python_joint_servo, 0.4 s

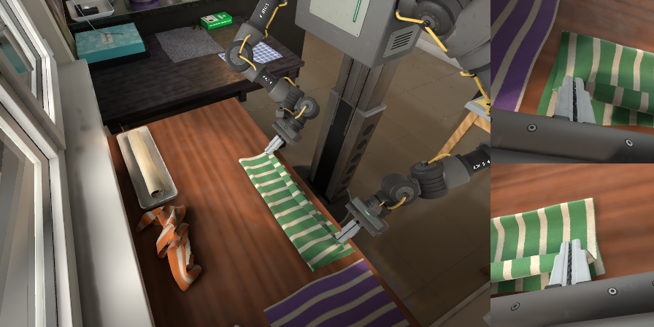R joints 49 -5 -134 97 26 -103 110, 351 30 854, 75 -3 -67, -4 -100 0, 2. L joints -33 48 -12 111 3 -27 46, 365 432 855, 73 -3 -68, -4 -100 0, 2. Torso joints 892. Camera 783 602 1606, -32 -57 -76, -86 51 -1
right.servo_j([0.859, -0.091, -2.344, 1.696, 0.455, -1.791, 1.920])
right.gripper.move(0.002)
left.servo_j([-0.568, 0.841, -0.205, 1.942, 0.055, -0.472, 0.805])
left.gripper.move(0.002)
torso.move(0.892)

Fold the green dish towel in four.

right.servo_j([0.845, -0.130, -2.392, 1.649, 0.325, -1.814, 2.088])
right.gripper.move(0.005)
left.servo_j([-0.597, 0.784, -0.211, 1.883, 0.140, -0.340, 0.724])
left.gripper.move(0.003)
